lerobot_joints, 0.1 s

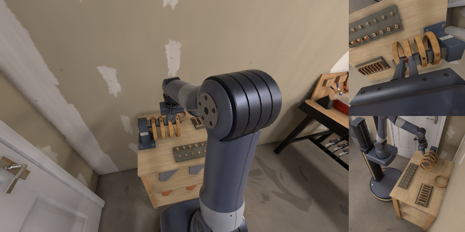R joints -10 22 87 -2 60 8, 517 70 225, 20 0 -98, -3 100 -1, 12. Torso joints 539. Base. Head -10 43. Camera 22 140 711, 72 -12 -68, -17 -99 0
{"j1.pos": -9.5, "j2.pos": 22.3, "j3.pos": 86.8, "j4.pos": -2.0, "j5.pos": 59.6, "j6.pos": 8.5, "grip.pos": 11, "t1.pos": 539.4, "forward.pos": 0.0, "left.pos": 0.0, "turn_left.pos": 0.0, "pan.pos": -9.7, "tilt.pos": 42.9}

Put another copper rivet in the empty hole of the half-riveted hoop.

{"j1.pos": -13.8, "j2.pos": 24.5, "j3.pos": 81.8, "j4.pos": -2.8, "j5.pos": 61.4, "j6.pos": 12.8, "grip.pos": 0, "t1.pos": 539.4, "forward.pos": -0.1, "left.pos": 0.0, "turn_left.pos": 0.0, "pan.pos": -9.7, "tilt.pos": 42.9}
